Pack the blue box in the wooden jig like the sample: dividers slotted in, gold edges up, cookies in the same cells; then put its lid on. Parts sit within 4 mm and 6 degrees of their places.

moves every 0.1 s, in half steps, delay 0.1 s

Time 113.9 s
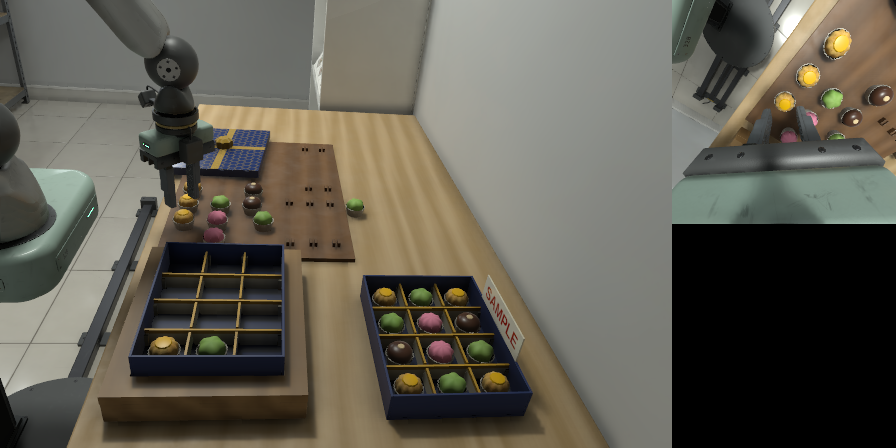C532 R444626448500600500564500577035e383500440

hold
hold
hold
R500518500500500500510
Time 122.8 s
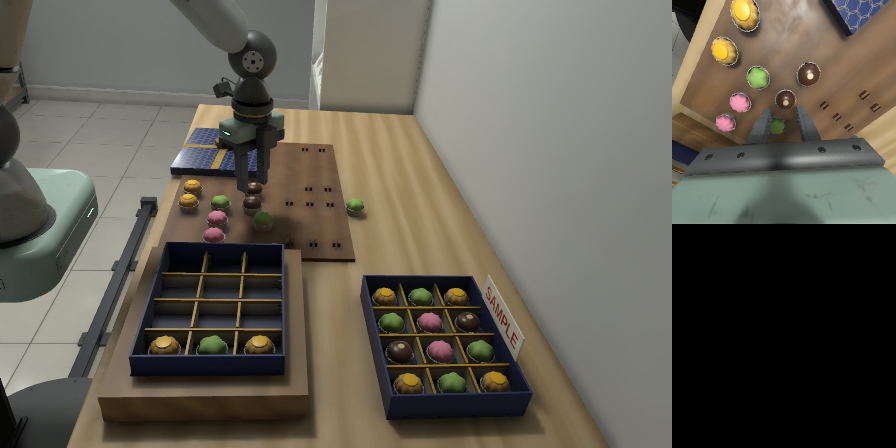C532 R471624464500600500564500577036e403506451

R499514503
hold
hold
R500508500500500500509
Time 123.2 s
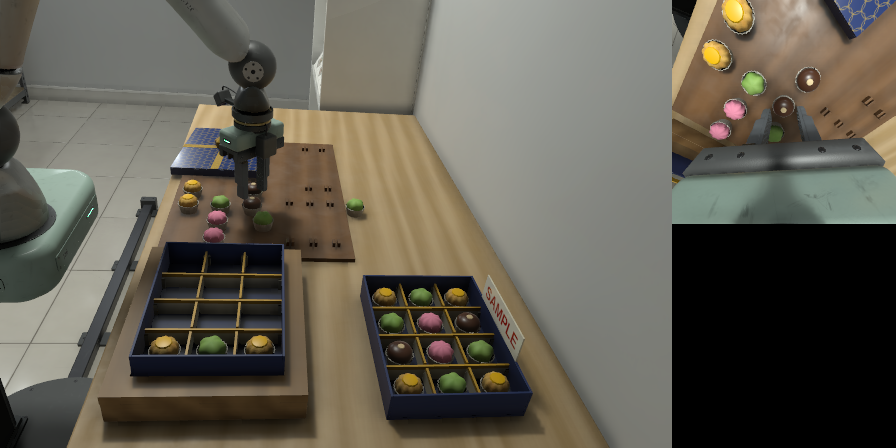C532 R471627465500600500564500577036e405507453

R500518500
R500522500
R500520500
R500512500
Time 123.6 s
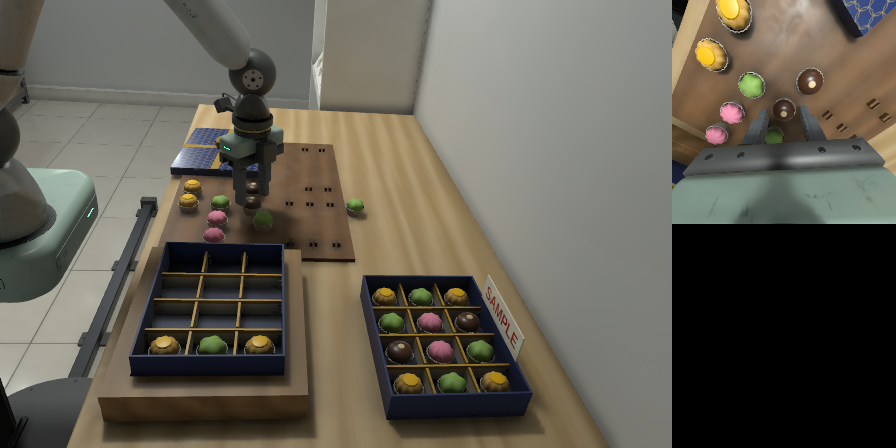C532 R471631465500600500564500577045e408508454

hold
hold
hold
R500500500500500500497
hold
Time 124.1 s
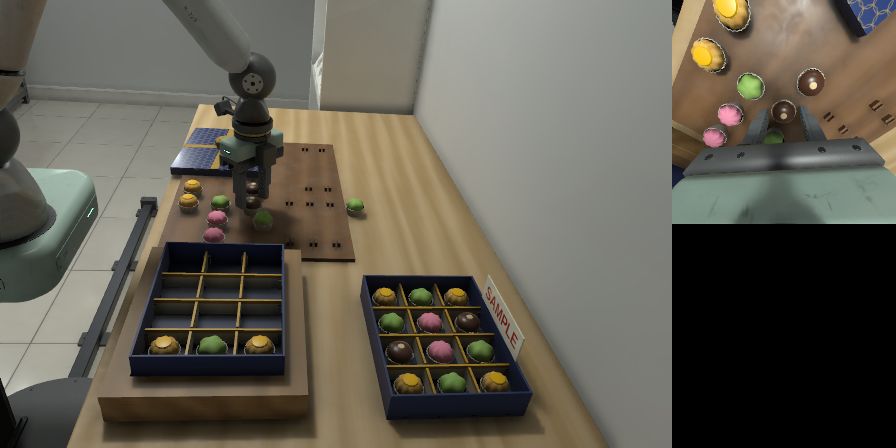C532 R471631465500600500564500577043e408509454

R500500500500500500497
hold
R500500500500500500497
hold
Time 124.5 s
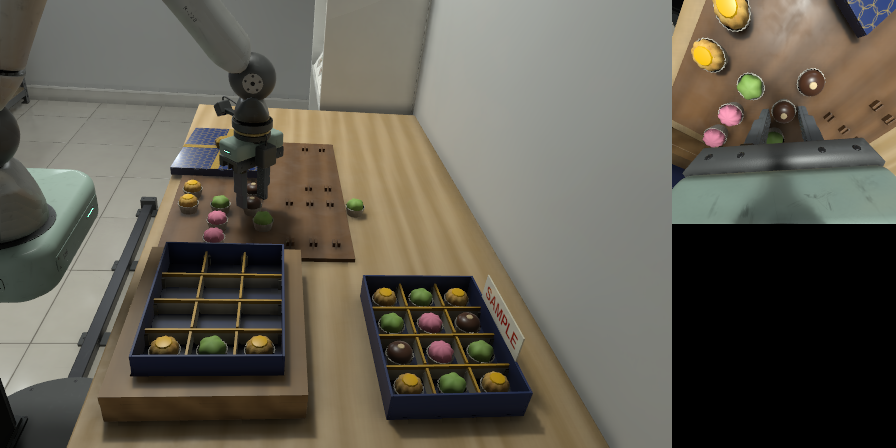C532 R471631465500600500564500577037e408509454

R500500500500500500497
hold
R500500500500500500497
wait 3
R500494500
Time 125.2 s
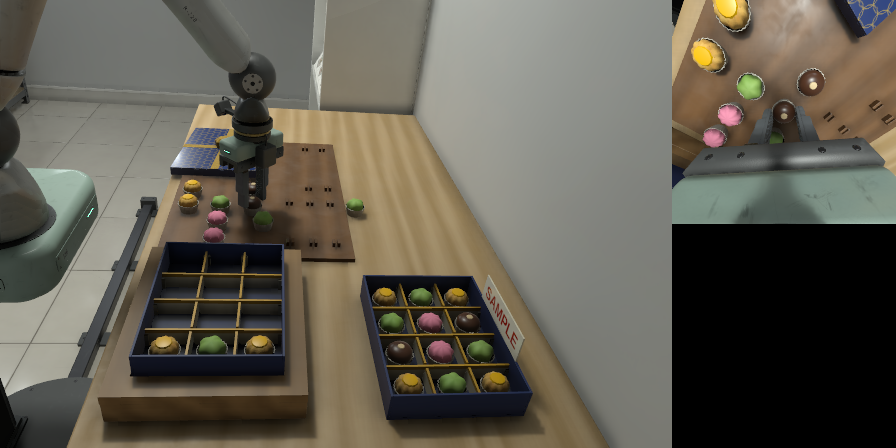C532 R471631465500600500564500577033e408509454

R500482500
R500466500
R500450500
R498438490
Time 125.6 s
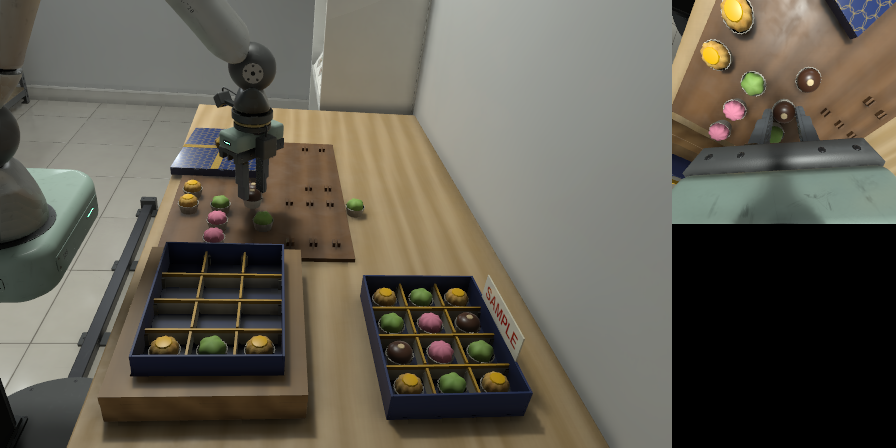C532 R471624465500600500564500577033e404506452

R496432474
R493442449
R489460425
R485480409
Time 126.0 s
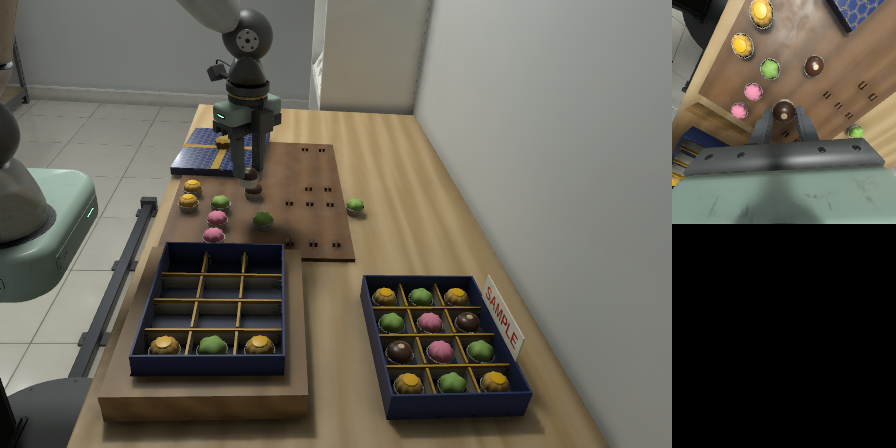C532 R470612454500600500564500577033e395503446

R485492403
R485498403
R485500403
R483500403
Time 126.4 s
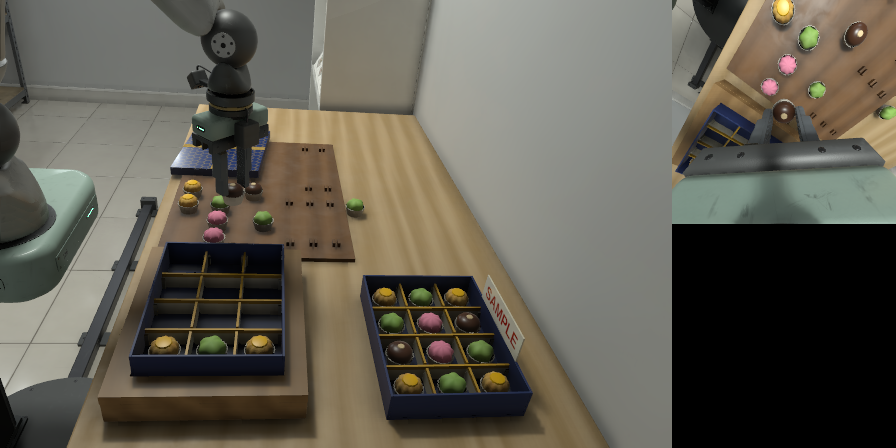C532 R466611433500600500564500577033e391501440

R485500403
R485500403
R485500403
R485500403
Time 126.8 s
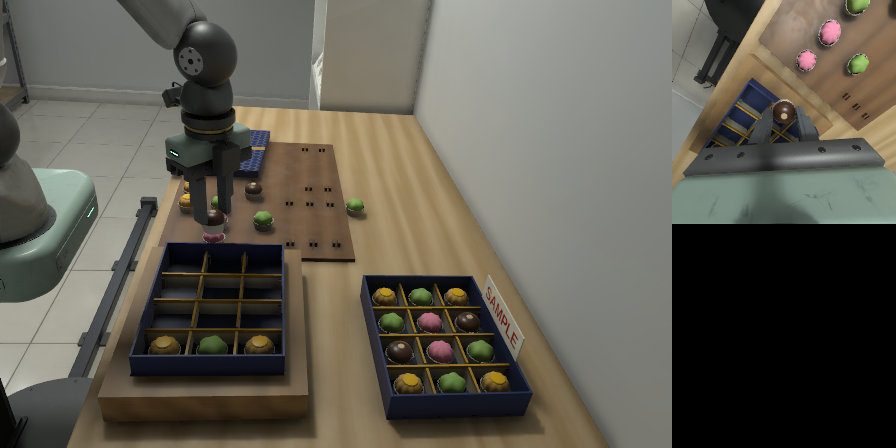C532 R462611411500600501564500577033e392502436

R487500404
R485502405
R485504403
R485510409
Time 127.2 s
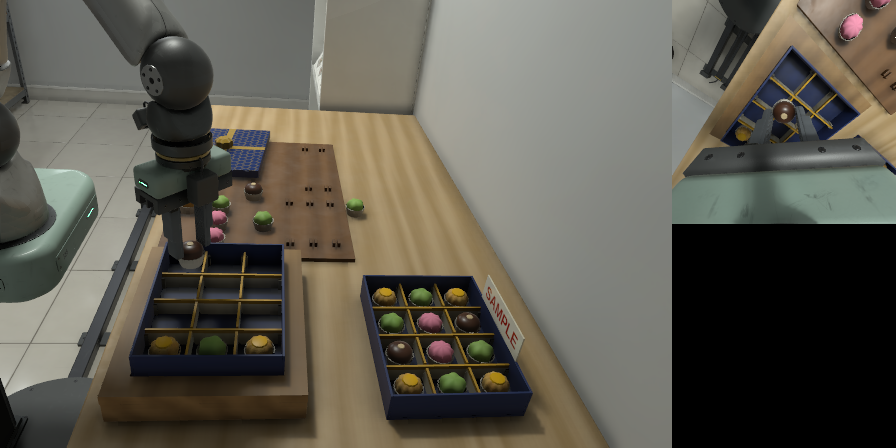C532 R460611392500600501564500577033e395502433

R488516423
R492526447
R497538477
R499542496
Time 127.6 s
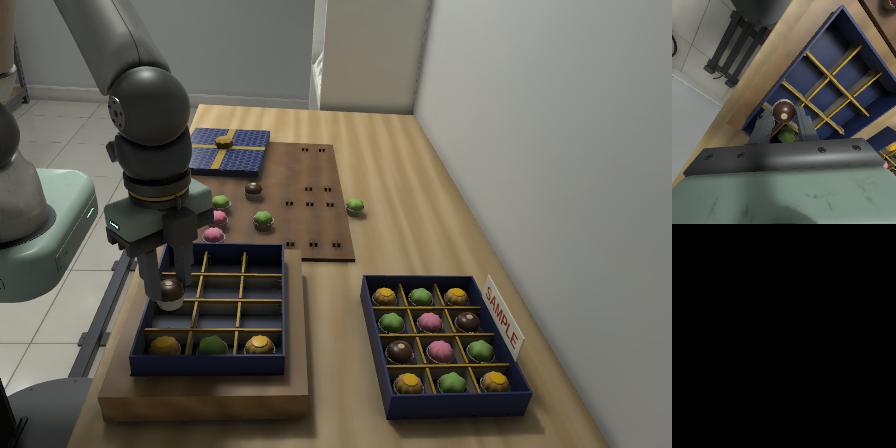C532 R457617378500600501564500577033e404506428

R500538500
R500530500
R501522502
R501514502
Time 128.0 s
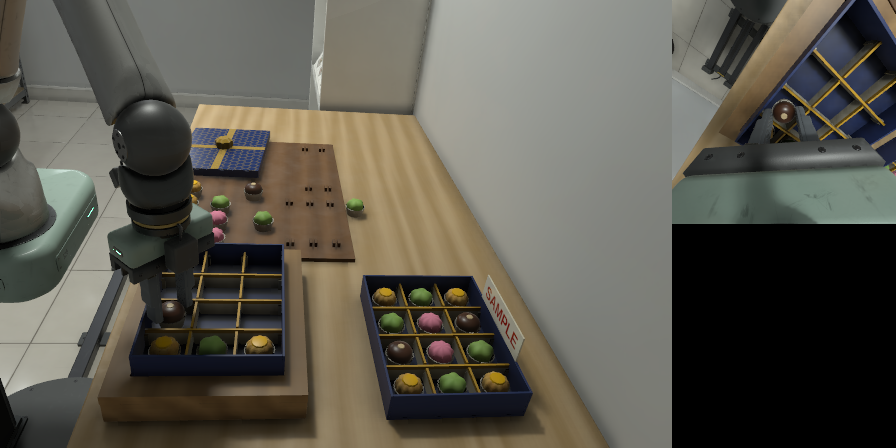C532 R457624378500600500564500577033e407507427

R500506500
hold
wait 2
R500500500500500500503
hold
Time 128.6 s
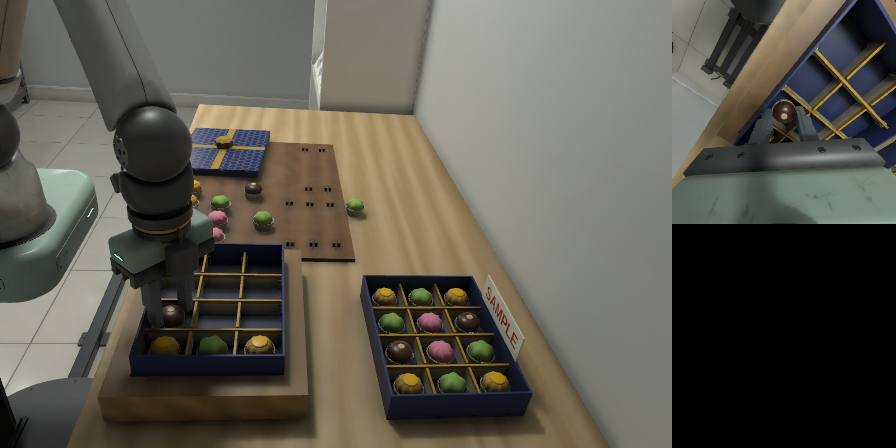C532 R457625378500600500564500577033e409508427

R500494500
R503486501
R504474500
R507464501
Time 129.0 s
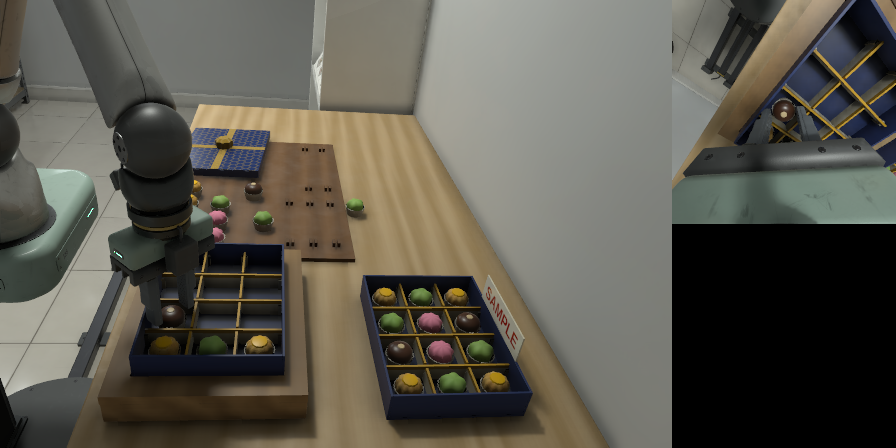C532 R457623378500600500564500577036e408507427

R507462517
R503470544
R500480569
R500488586
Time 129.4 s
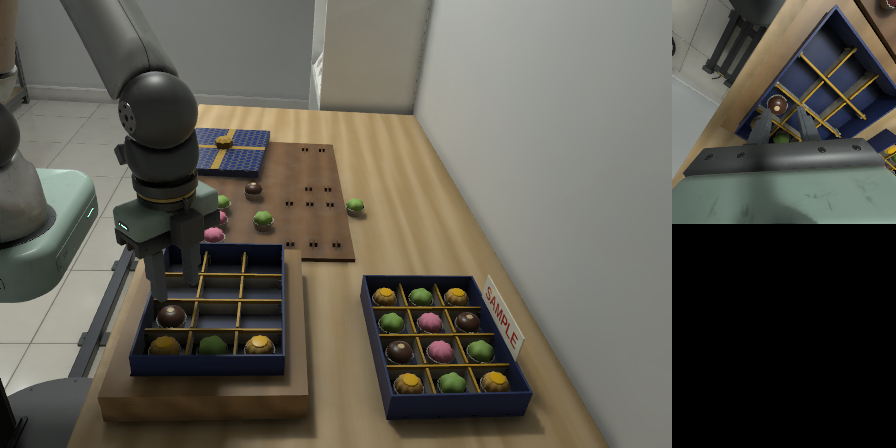C532 R459615384500600500564500577036e400504431

R503496594
R502500596
R500500597
R500500597
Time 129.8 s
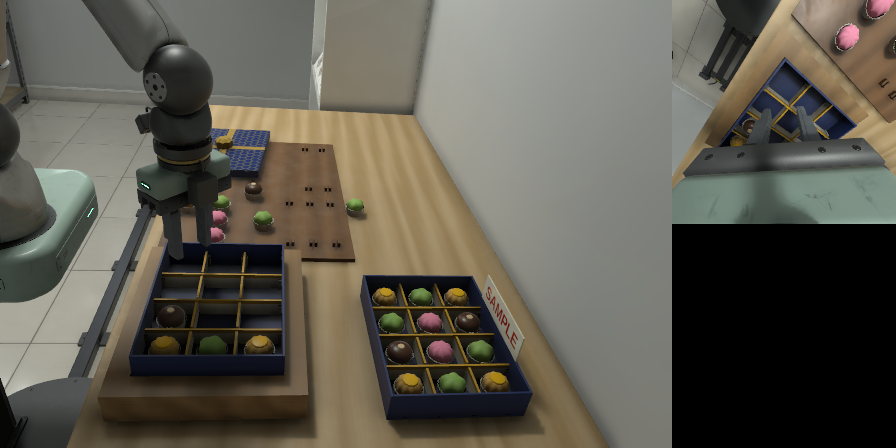C532 R459614405500600500564500577036e392502436

R501506594
R501514594
R501526588
R502540575
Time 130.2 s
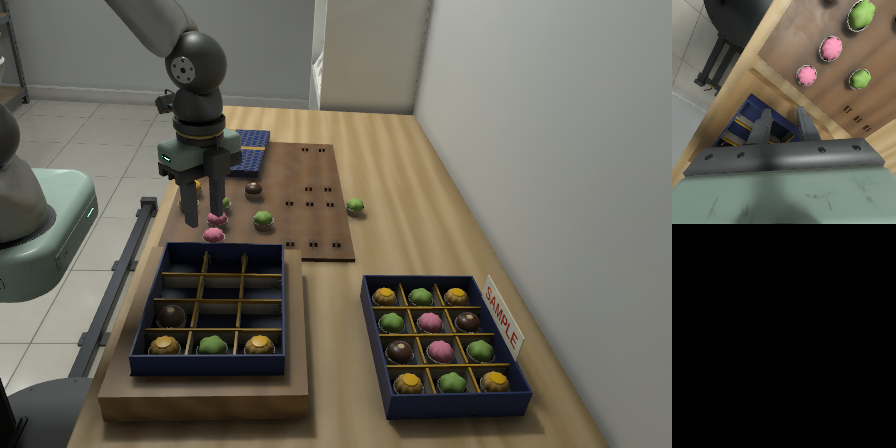C532 R459616423500600500564500577036e390501438

R500546554
R500542528
R499530509
hold
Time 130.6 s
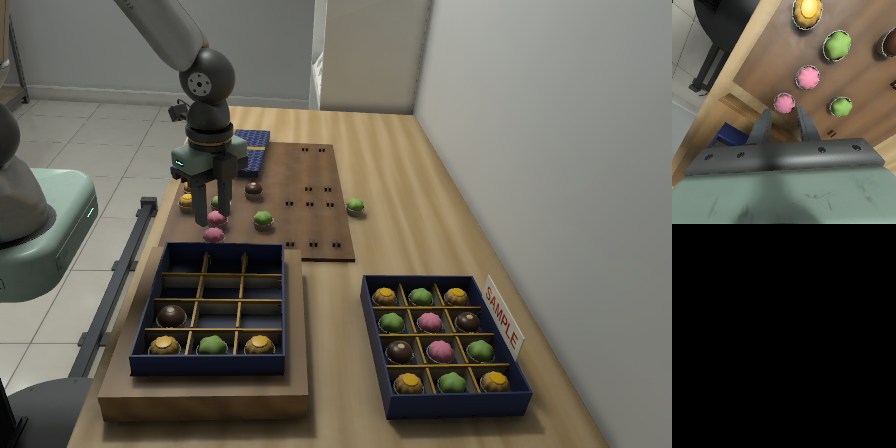C532 R459626436500600500564500577036e397503442

R500502500
hold
hold
R500510500500500500509
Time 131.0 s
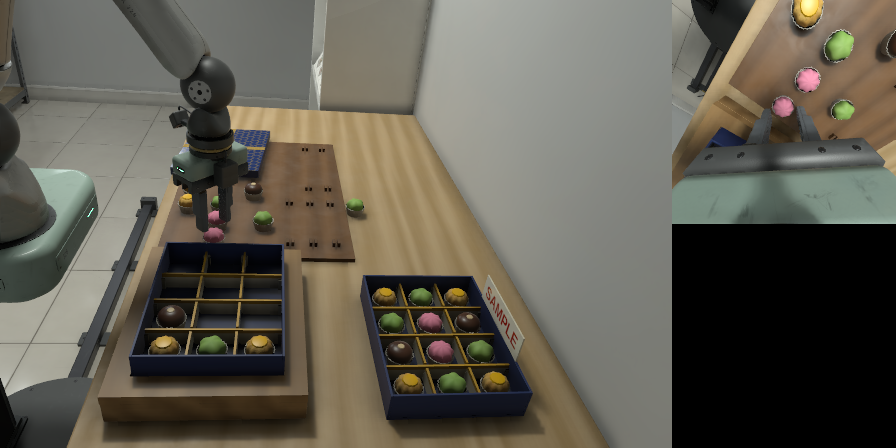C532 R459627436500600500564500577036e397503442

R500522500
R500524500e520508511
R500520500
R498512501
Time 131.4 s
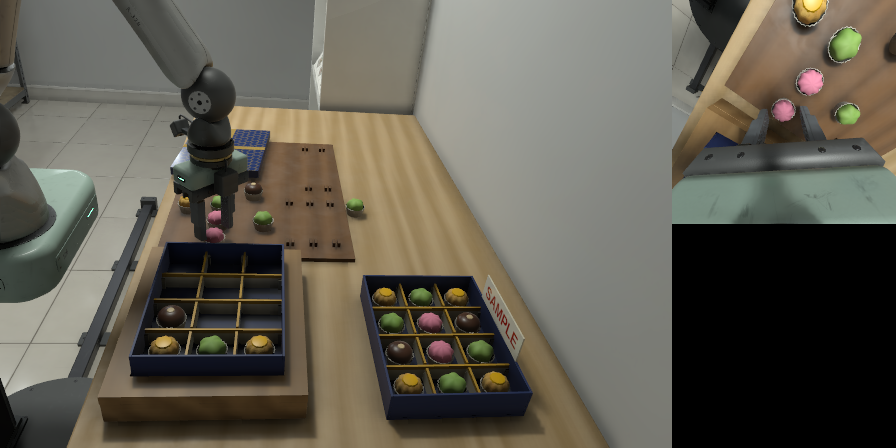C532 R459631436500600500564500577045e401504444

hold
hold
hold
R500500500500500500497
R500500500500500500496
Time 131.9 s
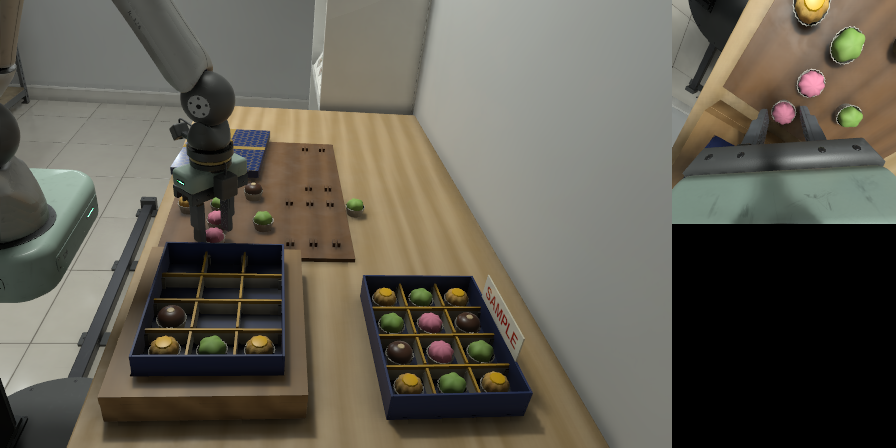C532 R459632436500600500564500577042e401504444

R500500500500500500497
hold
R500500500500500500497
hold
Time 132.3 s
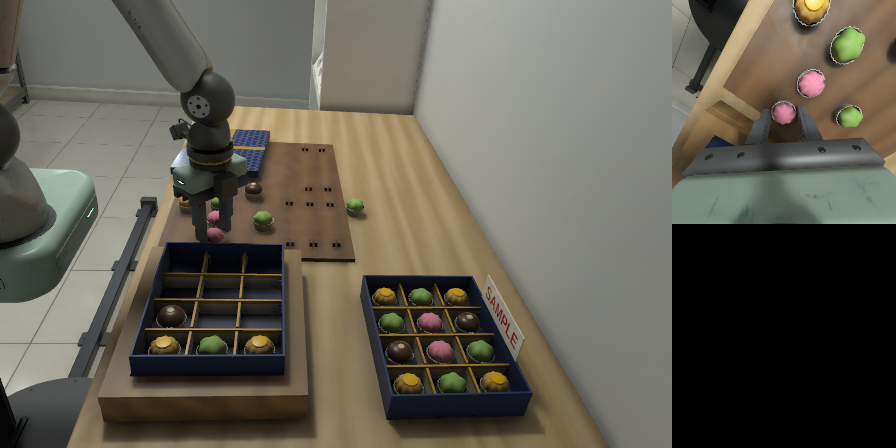C532 R459632436500600500564500577036e401504444

R500500500500500500497
hold
R500500500500500500497
hold
R500494500
R500482500
R500466500
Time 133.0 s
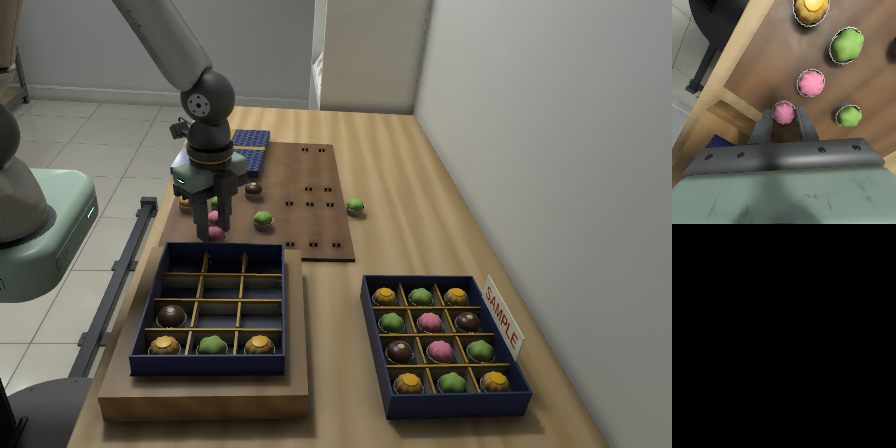C532 R459630436500600500564500577033e399504443

R500450500
R503438490
R508432471
R513440445
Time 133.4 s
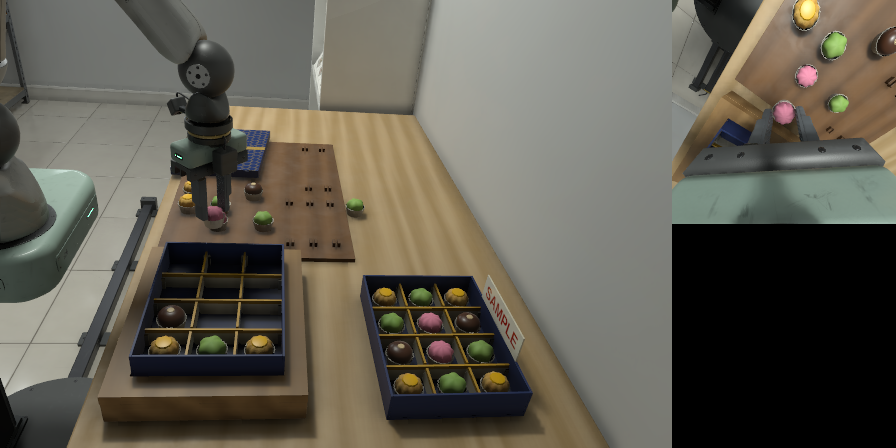C532 R460619434500600500564500577033e392502441

R516460422
R520480406
R523494400
R522500399
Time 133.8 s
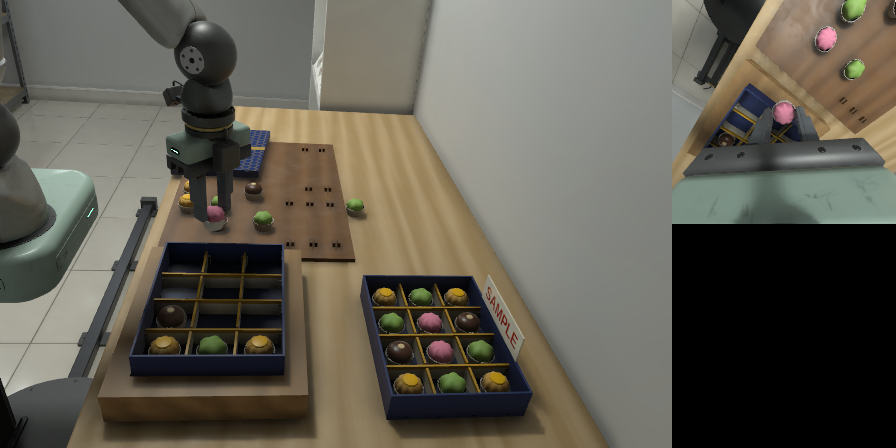C532 R464611413500600500564500577033e393502437

R520500399
R521502401
R523504400
R518510406
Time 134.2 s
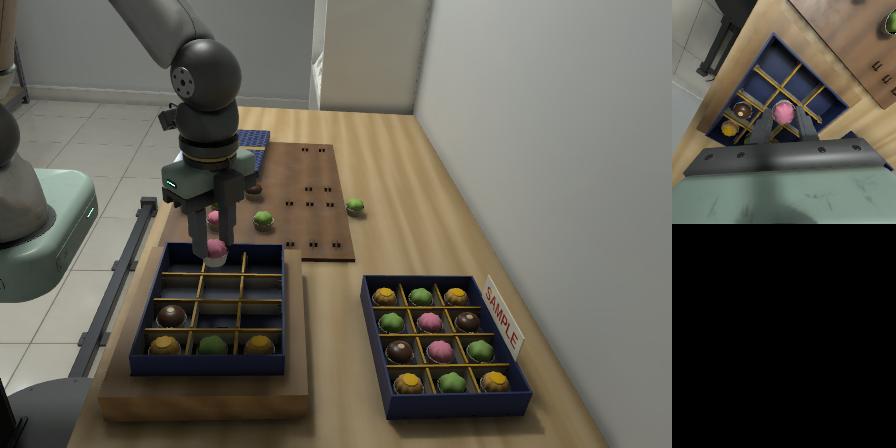C532 R469612391500600501564500577033e404505433

R517516420
R513526445
R506540476
R500542496
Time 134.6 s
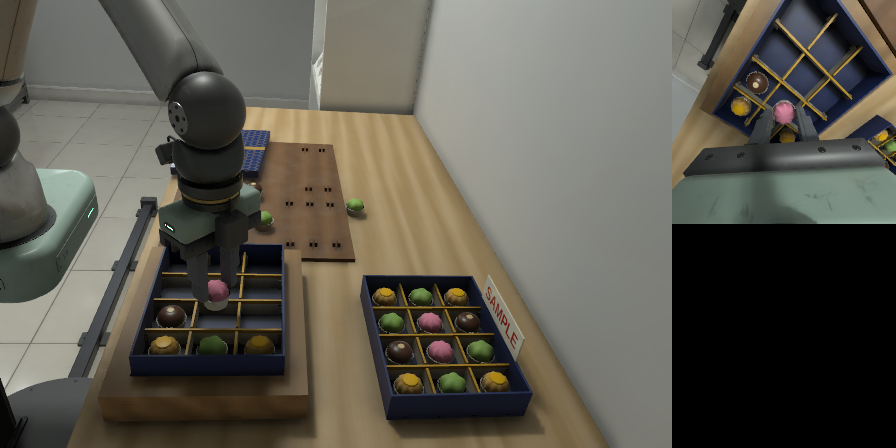C532 R471616379500600501564500577033e412509429

R501538502
R500530500
R500522500
R498514501
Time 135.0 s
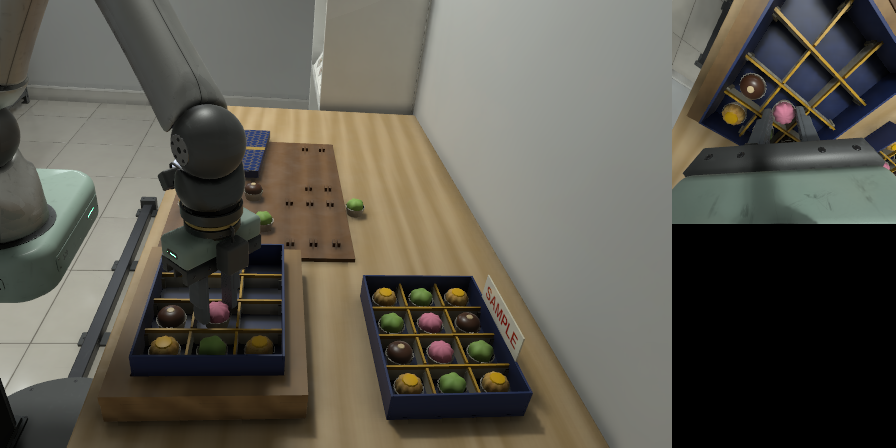C532 R471625379500600500564500577033e417512427

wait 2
R500500500
hold
R500500500500500500503
hold
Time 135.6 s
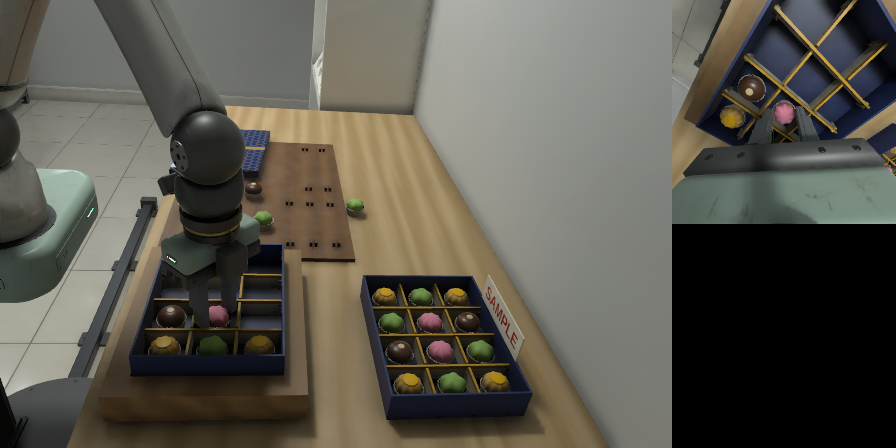C532 R471625379500600500564500577033e417512427

R500494500
R500486500
R500474500
R500464500
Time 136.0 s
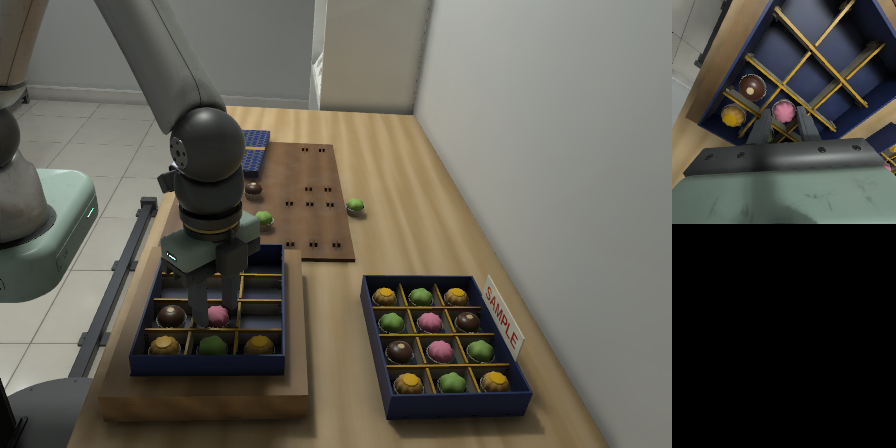C532 R471623379500600500564500577036e416511428

R502462516
R506468547
R506480575
R508490589
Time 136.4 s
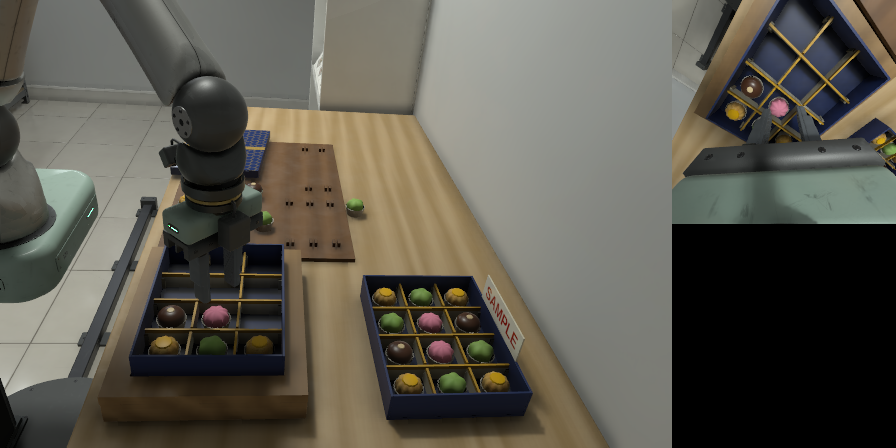C532 R472616386500600500564500577036e410508432

R509496598
R509498602
R509500602
R508500600
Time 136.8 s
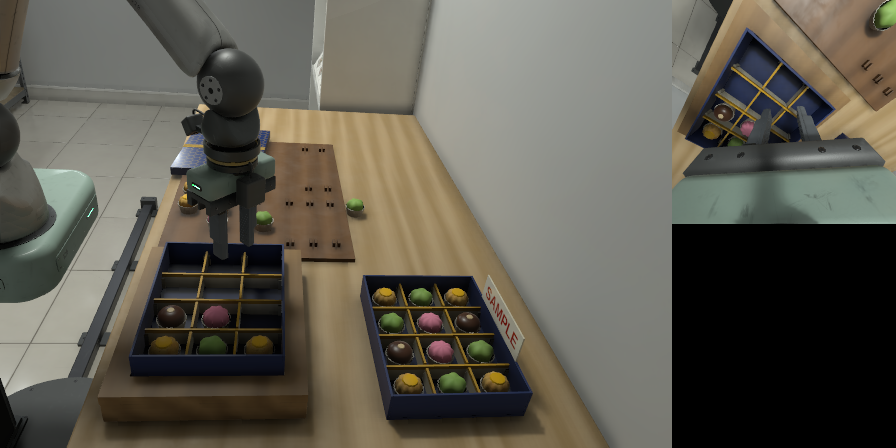C532 R474615408500600500564500577036e404505438

R510500600
R510502601
R510506600
R508510600e503504533
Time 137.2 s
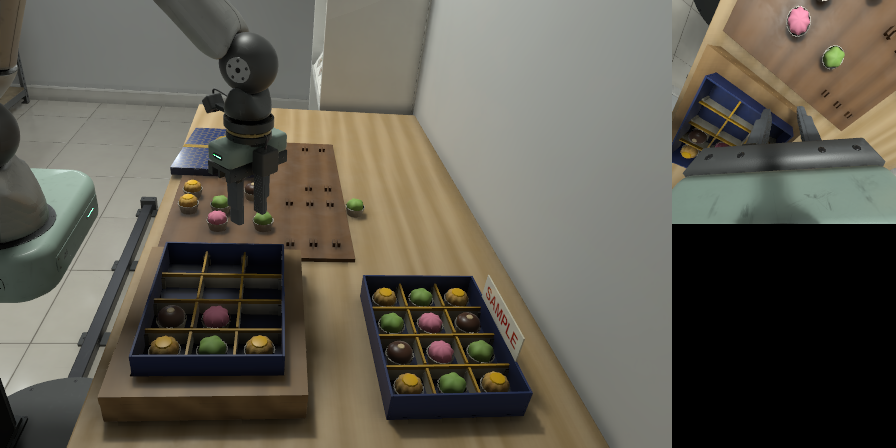C532 R476615427500600500564500577036e403505442

R508522594e512508536
R507538583
R506544558
R503544533
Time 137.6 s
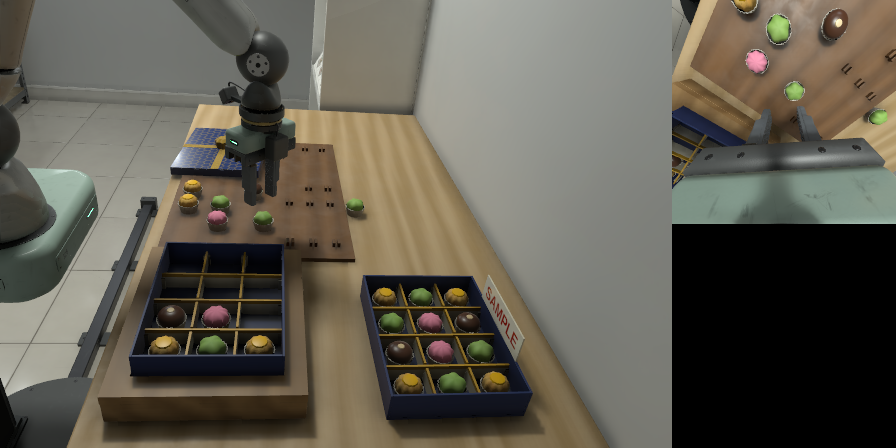C532 R478621449500600500564500577036e407508451

R501532513
hold
R500502500
hold
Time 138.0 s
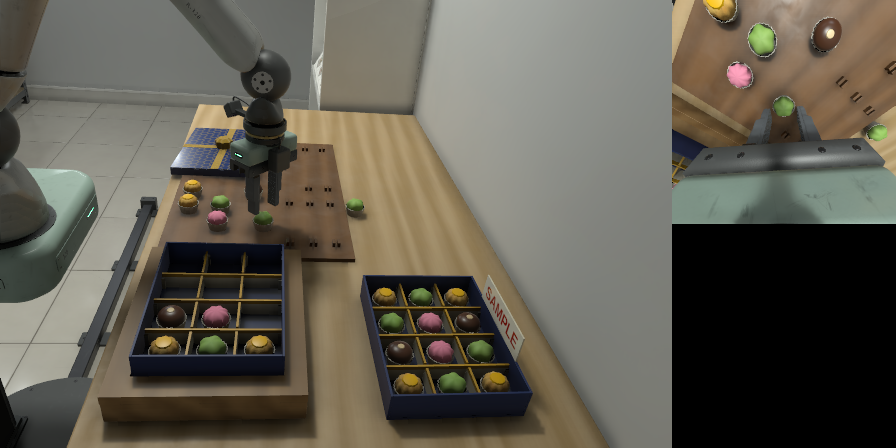C532 R478627452500600500564500577036e409509453

hold
R500508500500500500509
R500518500
R500522500
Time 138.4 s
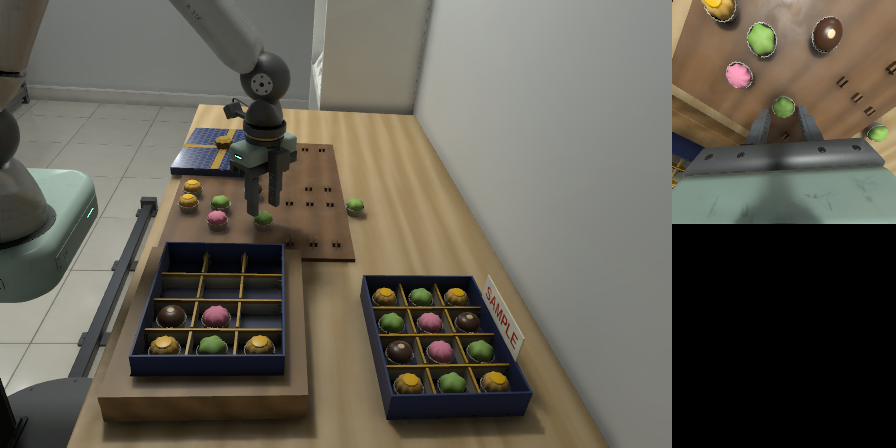C532 R478629452500600500564500577045e411509453

R500520500
hold
R500504500
hold
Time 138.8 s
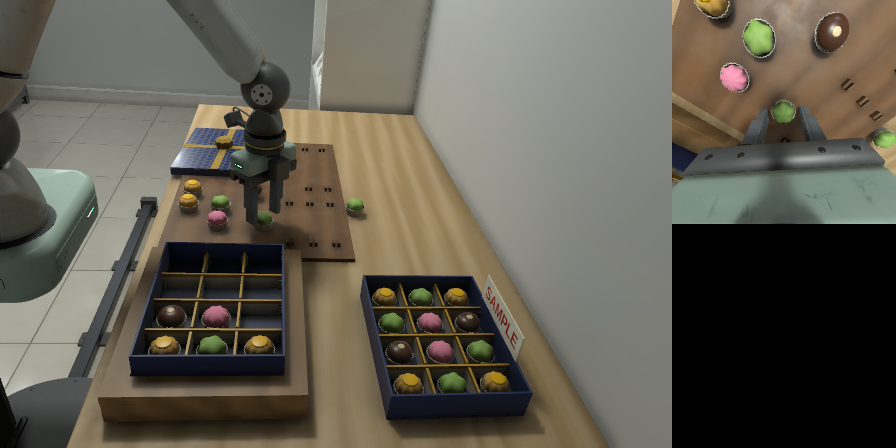C532 R478631452500600500564500577045e412510453

hold
R500500500500500500497
hold
R500500500500500500497
hold
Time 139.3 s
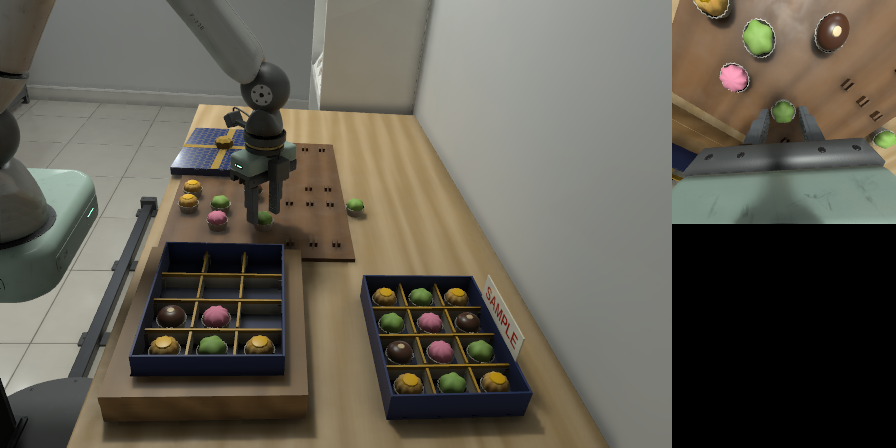C532 R478631452500600500564500577042e412510453

R500500500500500500497
hold
R500500500500500500497
hold
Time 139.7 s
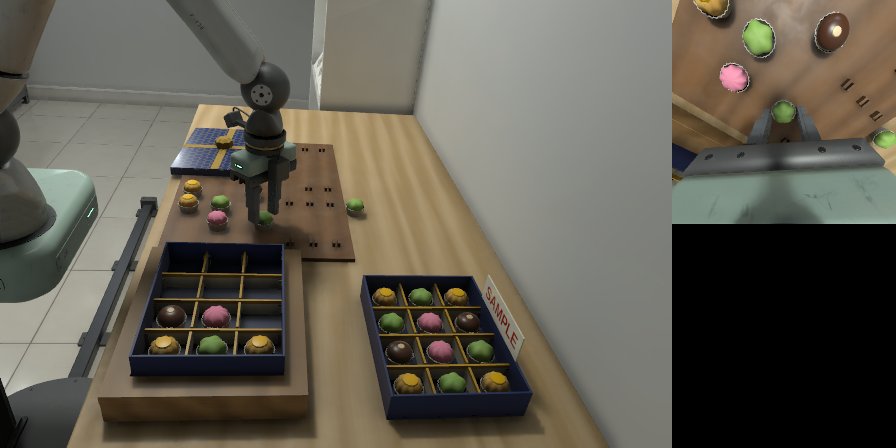C532 R478631452500600500564500577034e412510453

R500500500500500500497
hold
R500498500
R500488500
R500474500
R500458500
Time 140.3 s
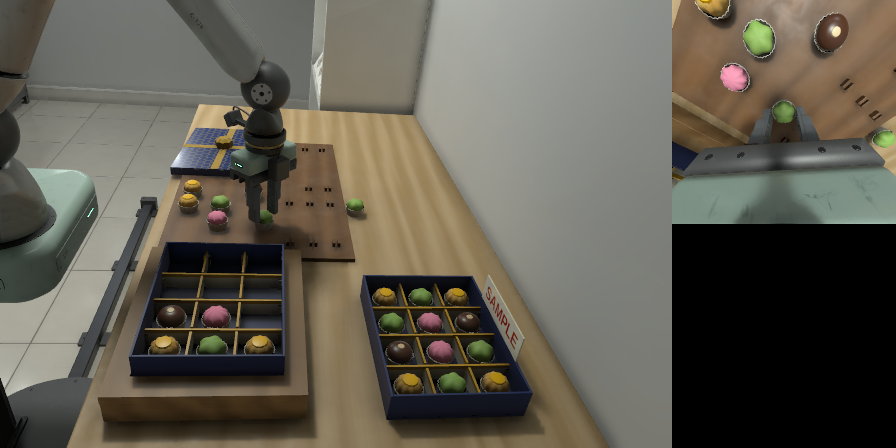C532 R478630452500600500564500577034e412510453

R501442497
R503432480
R506432455
R508450428
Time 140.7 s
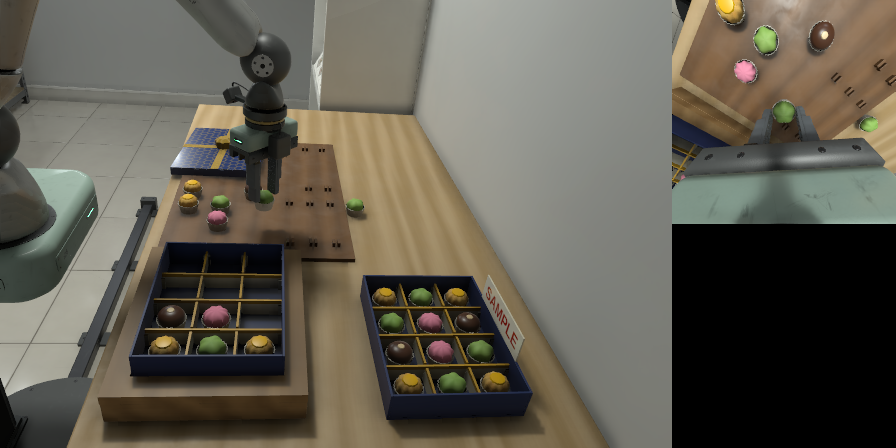C532 R478618450500600500564500577034e405506450

R510472406
R512490396
R512498396
R510500397
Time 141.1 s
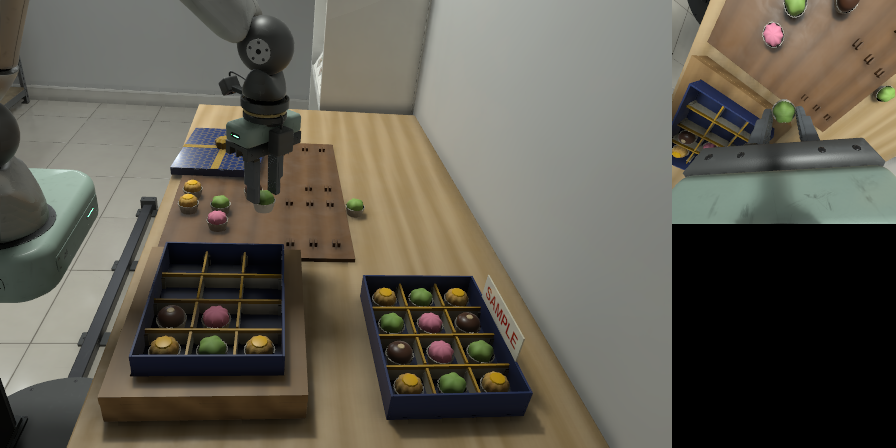C532 R480611428500600500564500577034e405506443

R510500395
R510500395
R511500394
R511502394
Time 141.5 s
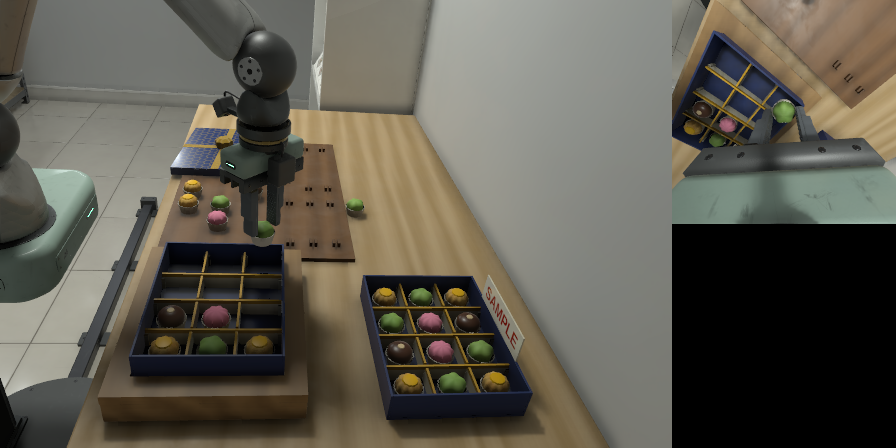C532 R483611405500600500564500577034e412509437

R510506397
R510514408
R509522425
R505532459
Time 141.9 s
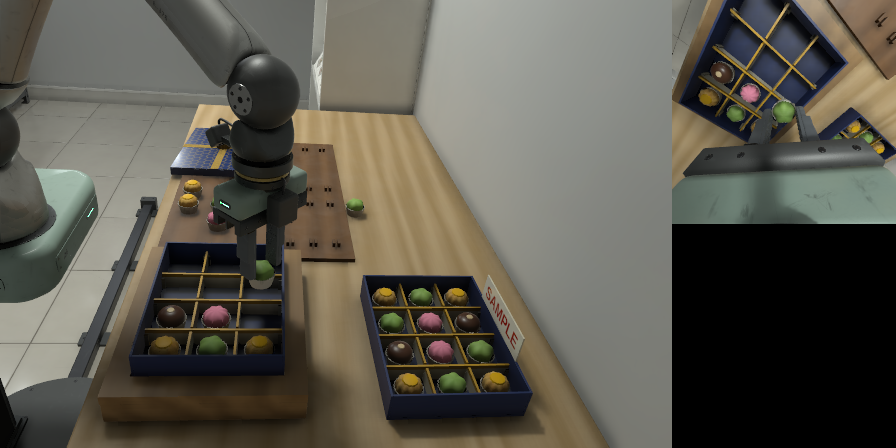C532 R485613384500600500564500577034e420514429

R501540487
R500540500
R500536500e519512503
R499526503
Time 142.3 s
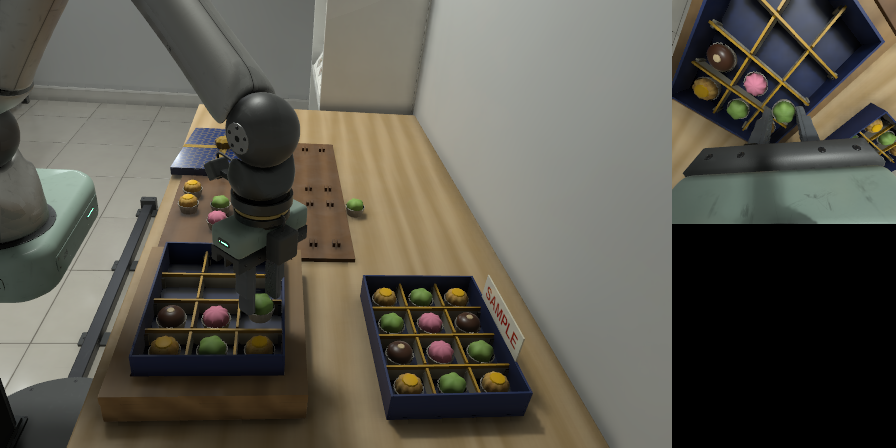C532 R485621380500600500564500577034e425517428

R499520503
hold
hold
hold
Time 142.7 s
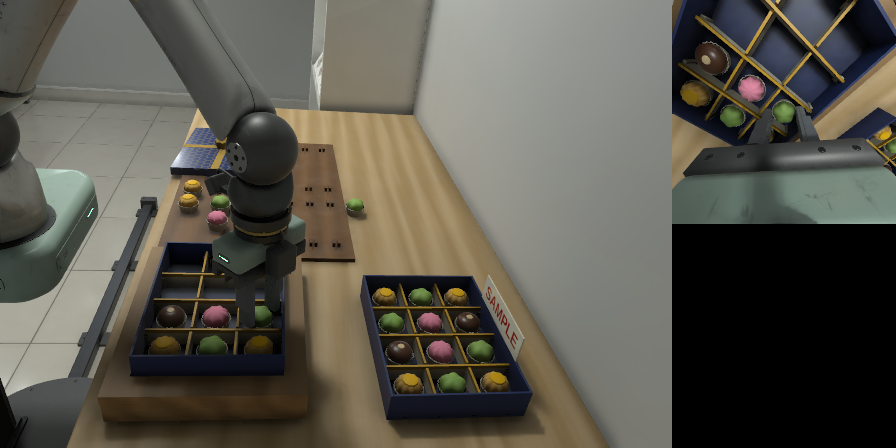C532 R485625380500600500564500577034e426517428

hold
R500500500500500500503
hold
hold
R499490498
